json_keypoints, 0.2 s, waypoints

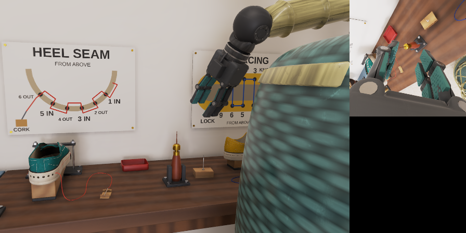R 512 33 246, 50 26 -83, -74 -36 -56, 46. Camera -180 319 315, 95 -27 -14, -27 -96 2
{"arm": {"points": [452.1, 1.7, 344.7, 536.5, 44.8, 264.1, 487.6, 21.1, 227.0]}}

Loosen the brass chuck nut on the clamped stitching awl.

{"arm": {"points": [476.8, 21.0, 338.2, 551.9, 58.8, 246.5, 499.4, 33.0, 216.4]}}
